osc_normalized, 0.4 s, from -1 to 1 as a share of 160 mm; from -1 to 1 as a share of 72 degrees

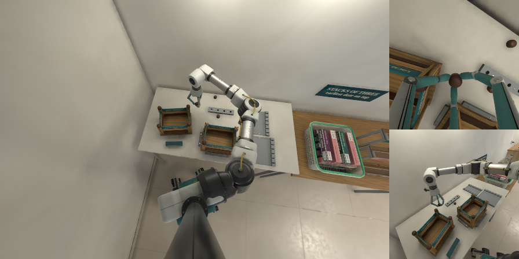R 619 -249 150, 0 -2 -100, -47 -88 1, 23, tips 0 -16 199, 18 10 199, -15 8 199. Base. Camera 36 -28 1133, 36 -13 -92, -34 -94 0

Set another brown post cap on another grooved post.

[-0.653, -0.041, 0.163, -0.004, 0.005, 0.000, 0.91, 0.000, 0.000, 0.000, 0.000, 0.000, 0.000, 0.000, 0.000, 0.000, 0.000, 0.000, 0.000]
